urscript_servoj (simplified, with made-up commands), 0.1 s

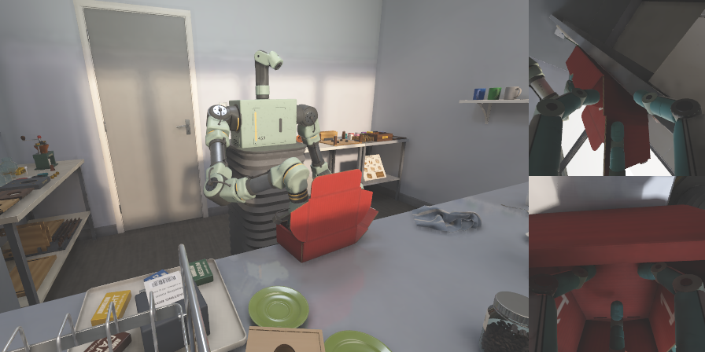R joints 48 16 -45 88 101 -127 -57, 520 -60 803, -1 25 -97, -88 46 12, 60, tips 0 -38 147, 33 19 146, -33 19 147. L joints -8 21 0 106 110 -59 -83, 438 140 798, 57 -81 -14, 26 35 -90, 49, tips 0 33 147, 29 -16 146, -28 -15 146. Torso joints 343. Base. Camera 1175 -491 1238, -88 38 -27, 40 92 -2
right: servoj([0.8448, 0.2765, -0.7801, 1.5335, 1.7587, -2.2228, -0.9947])
right: rq_move(147)
right: set_thumb([0.000, -0.038, 0.147])
right: set_index([0.033, 0.019, 0.146])
right: set_middle([-0.033, 0.019, 0.147])
left: servoj([-0.1382, 0.3734, -0.0077, 1.8538, 1.9279, -1.0299, -1.4437])
left: rq_move(167)
left: set_thumb([0.000, 0.033, 0.147])
left: set_index([0.029, -0.016, 0.146])
left: set_middle([-0.028, -0.015, 0.146])
set_torso([0.343])
set_base([0.000, 0.000, 0.0000])

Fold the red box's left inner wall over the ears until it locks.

right: servoj([0.8169, 0.2727, -0.7656, 1.5277, 1.7262, -2.2019, -1.0337])
right: rq_move(133)
right: set_thumb([0.000, -0.039, 0.147])
right: set_index([0.045, 0.020, 0.148])
left: servoj([-0.0586, 0.4761, -0.0617, 1.9185, 1.8690, -1.0844, -1.3295])
left: rq_move(163)
left: set_index([0.029, -0.017, 0.147])
left: set_middle([-0.030, -0.018, 0.147])
set_base([0.000, 0.000, 0.0001])
